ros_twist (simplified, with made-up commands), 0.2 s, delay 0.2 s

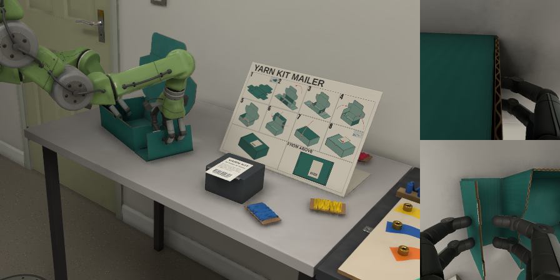R 541 -144 64, 0 33 -94, 1 94 33, 27, tips 18 -33 131, 18 11 131, -18 11 131, -18 -31 130. L 542 148 14, 49 -4 -87, 1 100 -5, 7, tips 18 13 129, 18 -10 129, -18 -10 129, -18 12 129. Base. Camera -149 -1330 642, 54 74 -40, 82 -57 5

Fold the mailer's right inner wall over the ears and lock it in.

right_twist: {linear: {x: 0.000, y: -0.013, z: -0.025}, angular: {x: -0.03, y: -0.01, z: -0.01}}
right_gripper: {position: 0.019}
right_thumb: {thumb_x: 0.000, thumb_y: 0.014, thumb_z: 0.003}
right_index: {index_x: 0.000, index_y: -0.004, index_z: -0.010}
right_middle: {middle_x: 0.000, middle_y: -0.004, middle_z: -0.010}
right_ring: {ring_x: 0.000, ring_y: 0.020, ring_z: -0.007}
left_twist: {linear: {x: 0.000, y: 0.000, z: 0.000}, angular: {x: 0.00, y: 0.00, z: 0.00}}
left_gripper: {position: 0.004}
left_thumb: {thumb_x: 0.000, thumb_y: 0.000, thumb_z: 0.000}
left_index: {index_x: 0.000, index_y: 0.000, index_z: 0.000}
left_middle: {middle_x: 0.000, middle_y: 0.000, middle_z: 0.000}
left_ring: {ring_x: 0.000, ring_y: 0.000, ring_z: 0.000}
cmd_vel: {linear: {x: 0.000, y: 0.000}, angular: {z: 0.00}}
